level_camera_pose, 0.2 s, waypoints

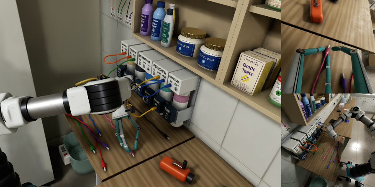R 10 755 707, 32 77 -54, -91 10 -40, 30, tips 0 -21 200, 18 11 200, -19 11 200. Base. Camera 780, 4 54 84, 100 -8 0
R503689427532577446409510460030t500500500i500500500m500500500 B500500500

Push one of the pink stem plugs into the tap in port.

R502694425531577445408510462027t500502500i498499500m502499500
